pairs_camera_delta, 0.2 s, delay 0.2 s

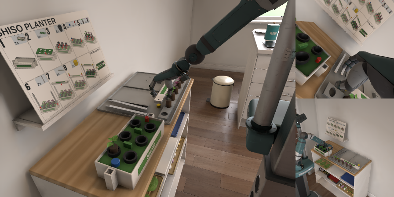R 58 -12 865, -4 84 54, -92 -25 31, 45, tips 15 17 124, 21 77 125, 4 77 125. Base. Camera 1438, -4 -86 -51

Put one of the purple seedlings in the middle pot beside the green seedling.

position x=+0 y=+0 z=+1 rotation rx=-0.2 ry=-0.1 rz=+0.0 grip=+1 thumb thumb_x=+0 thumb_y=+0 thumb_z=+0 index index_x=+0 index_y=+0 index_z=+0 middle middle_x=+0 middle_y=+0 middle_z=+0 | base forward=+121 left=+1 turn_left=+0.9
